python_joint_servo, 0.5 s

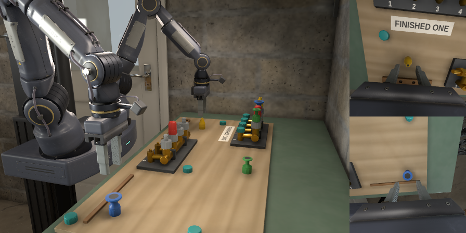R joints -22 8 -41 117 -17 51 -9, 348 -336 146, 0 0 -100, 1 -100 0, 46. L joints -2 21 -29 110 -12 43 -16, 388 369 90, 0 0 -100, 1 -100 0, 44. Torso joints 512. Base. Camera 715 -909 447, -32 91 -27, 94 33 -3
right.servo_j([-0.377, 0.141, -0.716, 2.041, -0.303, 0.897, -0.160])
right.gripper.move(0.046)
left.servo_j([-0.033, 0.368, -0.511, 1.918, -0.204, 0.756, -0.285])
left.gripper.move(0.044)
torso.move(0.512)
base.move(0.000, 0.000, 0.000)

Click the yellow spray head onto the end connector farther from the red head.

left.servo_j([0.045, 0.492, -0.482, 1.946, -0.165, 0.597, -0.318])
